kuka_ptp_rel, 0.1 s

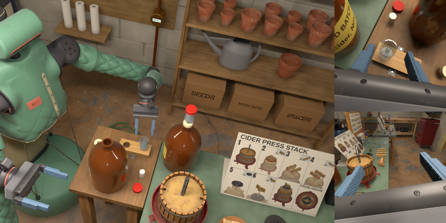R joints 44 30 17 139 -130 95 -2, 621 -378 402, 96 28 -8, 30 -92 24, 110. L joints 44 44 -28 134 -105 86 6, 624 129 124, 34 -59 -73, -87 -49 0, 60. Torso joints 450. Camera 1038 -637 1294, -25 60 -76, 86 49 11

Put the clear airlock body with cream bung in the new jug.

L: PTP_REL {A1 -0.64, A2 -0.30, A3 -0.66, A4 -0.25, A5 -1.09, A6 -0.59, A7 -0.35}
